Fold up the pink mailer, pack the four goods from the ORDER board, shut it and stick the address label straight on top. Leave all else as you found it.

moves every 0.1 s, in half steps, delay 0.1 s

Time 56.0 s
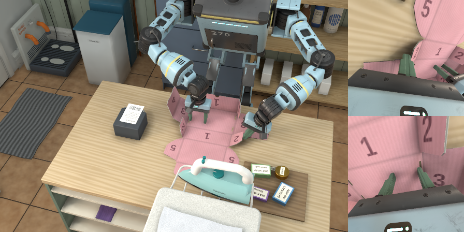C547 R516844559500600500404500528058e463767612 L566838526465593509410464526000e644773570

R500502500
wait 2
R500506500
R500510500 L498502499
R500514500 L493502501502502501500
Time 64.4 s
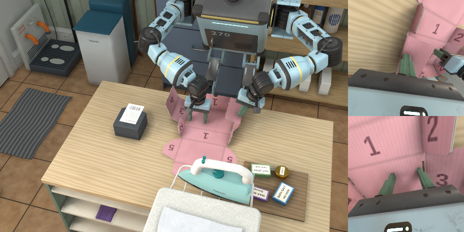C547 R516844558500600499404500528058e463767612 L559825549470595509408468523000e649759571

L491454505497506492500e478462501
L505440498
L508440497501500498500
L504438495499500497500
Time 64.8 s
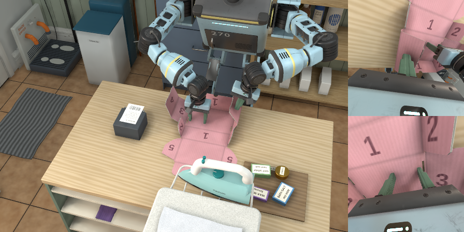C547 R516844558500600499404500528058e463768612 L557814550476597508408474528000e642752571

L504444495
L503466497
L502490496
hold
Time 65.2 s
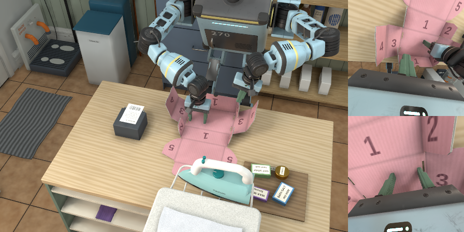C547 R516844558500600499404500528058e463768612 L558805550477597507407475528000e643747572

L499502497
R498512499500500500510 L498504495501500498540
R490480498 L497514472500500491540
R479442493 L497526448497500483540
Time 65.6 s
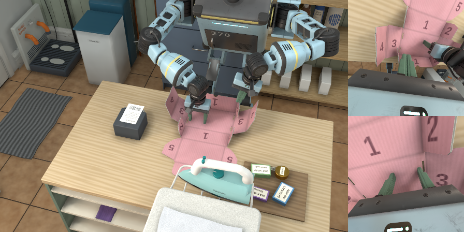C547 R515843558500600500404500527068e462767612 L558806547479598507407478528014e641747571

R473412487500502500500 L495530438496500480540
R466410487e485452513 L496532441497500479539e433506489
R451428477e485462513 L496534447497498479500e431504492
R436450466498500499500e485474513 L494536455497496479500
